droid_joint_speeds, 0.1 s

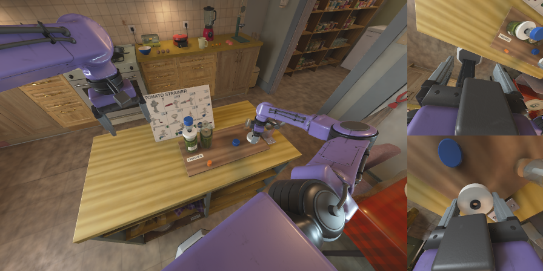R joints 115 90 43 85 -65 -80 -24, 406 -594 77, 1 0 -100, 67 -75 0, 76. L joints 150 -5 41 73 14 -97 71, 489 -15 425, 0 0 -100, 0 -100 0, 94. Torso joints 826. Base. Camera 116 -43 718, 55 -35 -76, -54 -84 0

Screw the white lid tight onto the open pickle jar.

[0.31, 0.07, 0.31, 0.37, 0.15, -0.84, -1.04, 0.30, 0.00, 0.00, 0.00, -0.01, 0.00, 0.00, 0.00, 0.00, 0.000, 0.000, 0.000, 0.00]
